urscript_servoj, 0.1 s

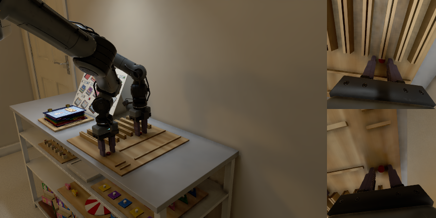R joints 54 -8 -109 58 -59 -23 44, 353 74 23, 0 0 -100, -93 -37 0, 36. L joints 56 12 -91 34 -58 -11 41, 540 194 22, 0 0 -100, 93 37 0, 32. Torso joints 629. Base. Camera 187 -909 555, 37 86 -34, 92 -40 -1
servoj([0.9474, -0.1345, -1.9070, 1.0078, -1.0293, -0.3946, 0.7625]) # right
rq_move(156) # right
servoj([0.9792, 0.2093, -1.5911, 0.5967, -1.0071, -0.1988, 0.7140]) # left
rq_move(167) # left
set_torso([0.629])
set_base([0.000, 0.000, 0.0000])

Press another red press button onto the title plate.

servoj([0.9457, -0.1330, -1.9082, 1.0081, -1.0267, -0.3952, 0.7610]) # right
rq_move(164) # right
servoj([0.9780, 0.2047, -1.5925, 0.5857, -1.0034, -0.1955, 0.7096]) # left
rq_move(168) # left
